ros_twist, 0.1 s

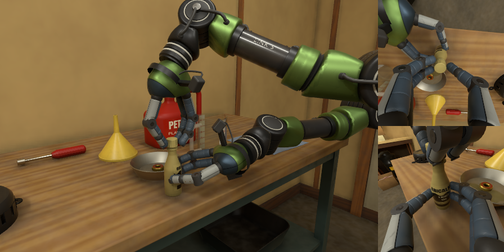R 726 124 44, 95 17 -27, 17 -98 0, 28, tips 0 -22 144, 12 23 146, -12 23 146. L 733 127 121, 0 -1 -100, 71 70 -1, 22, tips 0 19 145, 12 -18 146, -12 -20 147. Camera 643 608 266, 11 -97 -23, -99 -11 -1

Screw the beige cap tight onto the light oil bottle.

right_twist: {linear: {x: 0.000, y: 0.000, z: 0.000}, angular: {x: 0.00, y: 0.00, z: 0.00}}
right_gripper: {position: 0.014}
right_thumb: {thumb_x: 0.000, thumb_y: 0.000, thumb_z: 0.000}
right_index: {index_x: 0.000, index_y: 0.000, index_z: 0.000}
right_middle: {middle_x: 0.000, middle_y: 0.000, middle_z: 0.000}
left_twist: {linear: {x: -0.009, y: 0.004, z: 0.002}, angular: {x: -0.01, y: -0.03, z: 0.87}}
left_gripper: {position: 0.024}
left_thumb: {thumb_x: 0.000, thumb_y: 0.019, thumb_z: 0.000}
left_index: {index_x: 0.000, index_y: 0.000, index_z: 0.000}
left_middle: {middle_x: 0.000, middle_y: 0.000, middle_z: 0.000}
